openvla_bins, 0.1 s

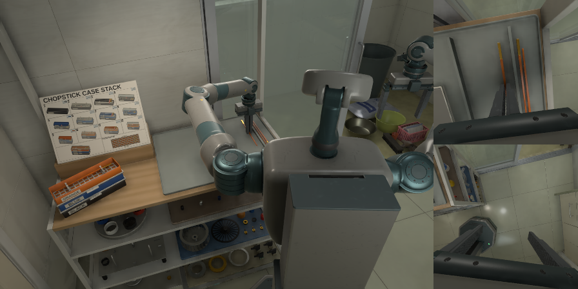R 696 -114 1164, 7 79 61, 99 0 -11, 128. L 167 -72 1586, 7 79 61, 96 -21 16, 4. Base. Camera 951, -7 -79 -61

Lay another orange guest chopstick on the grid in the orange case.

128 128 128 128 128 128 255 110 121 110 129 133 132 0 128 128 128
